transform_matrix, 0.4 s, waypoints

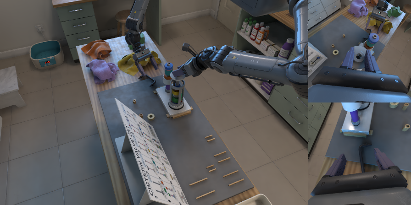R 420 -205 853, -23 67 -71, 95 32 0, 83. L 370 56 1031, 37 -63 -68, -87 -50 0, 32. Base. Camera 741 789 1697, -22 -65 -73, -94 35 -2
right matrix: -0.231 0.947 -0.226 0.420 0.667 0.323 0.671 -0.205 0.708 0.004 -0.706 0.853; gripper: 0.083
left matrix: 0.338 -0.865 0.370 0.370 -0.590 -0.501 -0.633 0.056 0.733 -0.004 -0.680 1.031; gripper: 0.032
base: 0.000 0.000 0.000

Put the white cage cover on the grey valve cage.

right matrix: -0.230 0.947 -0.225 0.420 0.668 0.322 0.671 -0.205 0.708 0.004 -0.706 0.853
left matrix: 0.338 -0.865 0.370 0.371 -0.590 -0.501 -0.633 0.056 0.733 -0.004 -0.680 1.018; gripper: 0.025
